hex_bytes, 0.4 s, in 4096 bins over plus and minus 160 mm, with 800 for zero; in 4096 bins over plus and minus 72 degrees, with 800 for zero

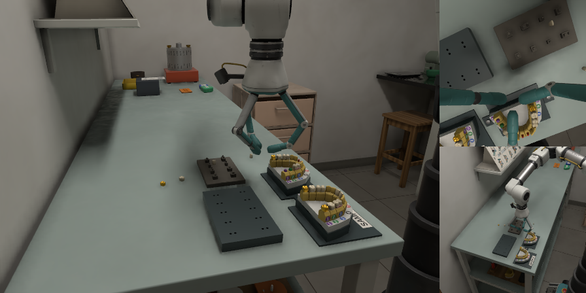R 83 255 584, 0 100 2, 65 -2 76, 19, tips 0 -16 168, 14 8 168, -14 8 167. Base. Camera 311, 0 36 93, 100 1 0

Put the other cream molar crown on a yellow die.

90A6C180C8098003B6E41800800800800800800800800800800800800
